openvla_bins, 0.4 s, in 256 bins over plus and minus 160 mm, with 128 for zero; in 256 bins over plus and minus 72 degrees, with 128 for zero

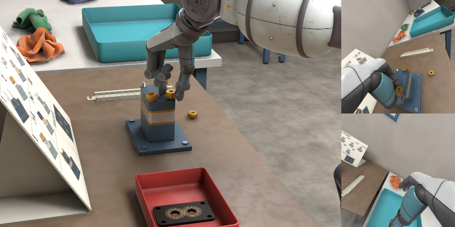R 56 -595 1699, -1 92 40, -99 4 -12, 119, tips 21 -14 152, 30 130 154, 6 130 155. L -1 -53 1237, 0 92 40, 77 26 -58, 13, tips 21 -34 153, 23 -80 155, 9 -54 92. Camera 585, 1 -92 -40

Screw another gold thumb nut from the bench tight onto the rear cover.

128 128 128 128 128 128 255 128 128 128 128 128 128 128 128 128 128 129 127 128 101 117 24 128 128 128 128 131 128 128 128 128
